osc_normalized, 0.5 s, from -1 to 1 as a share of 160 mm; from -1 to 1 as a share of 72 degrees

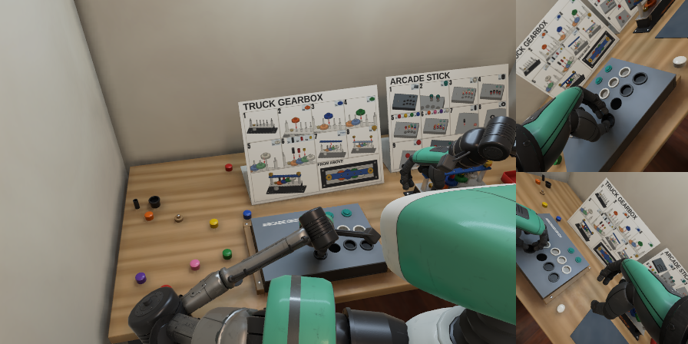R 499 -57 205, 0 0 -100, 79 61 0, 40, tips 15 19 124, 24 74 125, 6 74 125, -10 40 66, -22 39 59. L 420 151 70, 4 0 -100, -100 5 -4, 10, tips 15 -35 123, 24 -61 125, 6 -59 124, -10 -40 66, -22 -39 59. Base. Camera -183 212 789, 77 11 -63, 12 -99 -2

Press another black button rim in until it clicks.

[0.000, 0.000, 0.000, 0.000, 0.000, 0.000, 0.17, 0.000, 0.000, 0.000, 0.000, 0.000, 0.000, 0.000, 0.000, 0.000, 0.000, 0.000, 0.000, 0.000, 0.000, 0.000, -0.004, 0.001, -0.075, -0.001, -0.003, 0.000, 0.68, -0.006, 0.061, 0.023, 0.008, -0.022, 0.012, 0.003, -0.052, 0.024, -0.001, -0.001, 0.013, 0.005, 0.003, 0.007, 0.000, 0.000, 0.000]
